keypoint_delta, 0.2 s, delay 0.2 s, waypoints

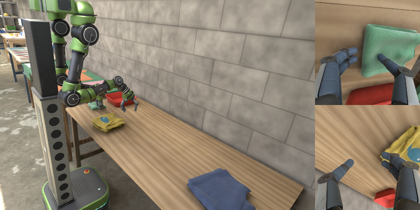R -163 646 1389, 10 99 9, -99 10 -1, 65, tips 0 -42 146, 12 40 147, -12 41 147. L -507 820 1782, -11 98 14, -59 -18 79, 46, tips 0 32 145, 12 -31 147, -12 -31 147. Base. Camera 850, 3 39 92, 100 -7 0

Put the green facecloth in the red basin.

R500500500504499500495500499t500499500i500500500m500501500 L500506500502500498497498505t500499500i500500500m500501500 B499500500
